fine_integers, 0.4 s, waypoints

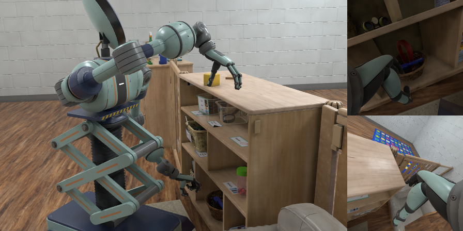R 567 47 895, 0 0 -100, 100 0 0, 96, tips 15 -12 123, 21 106 124, 4 106 125, -13 107 122. L 275 343 221, 34 -7 -94, -68 -71 -19, 25, tips 16 -19 107, 16 -74 108, 6 -44 74, -10 -40 66. Camera 1054 -1187 1146, -48 83 -27, 87 49 -3
56678,4703,89528,22211,22207,-8,9600,1492,-1201,12307,2112,10563,12425,394,10632,12533,-1256,10667,12163,27523,34260,22070,-27929,11744,-5380,2472,1608,-1907,10686,1637,-7409,10753,588,-4350,7436,-979,-4015,6597

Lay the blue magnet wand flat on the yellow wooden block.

56673,4707,89501,22211,22188,5,9600,1492,-1201,12307,2112,10562,12425,394,10631,12533,-1256,10666,12164,37204,41615,19424,-27208,11921,-6293,2450,1608,-2008,10586,1637,-7259,10703,589,-4350,7464,-969,-4065,6572
